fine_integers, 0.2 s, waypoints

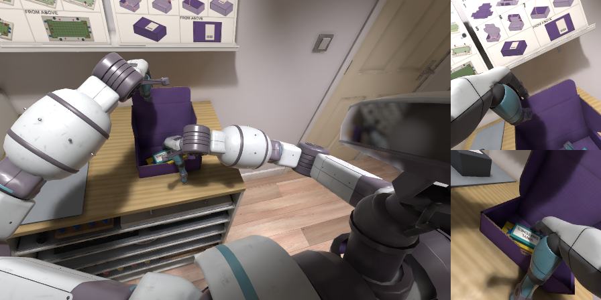R 634 177 899, -5 3 -100, 98 19 -4, 119, tips 21 -27 144, 30 143 146, 6 143 147. L 762 235 1149, 30 -19 -93, -95 4 -31, 19, tips 21 -38 153, 30 -78 155, 6 -78 155. Base. Camera 80 272 1630, 59 -32 -74, -33 -93 14
63406,17697,89909,-19634,-23766,116,11900,2102,-2694,14450,3015,14271,14559,582,14348,14657,76216,23504,114918,-20415,22009,-5354,1948,2141,-3813,15288,3000,-7778,15471,594,-7823,15476,0,0,0

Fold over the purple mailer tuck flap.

63462,17648,88724,-19258,-23422,771,11900,2109,-2708,14443,3005,14238,14562,721,14643,14830,76709,23706,114517,-20442,22025,-5337,1942,2156,-3797,15289,3001,-7771,15472,524,-7812,15445,-6,-13,0
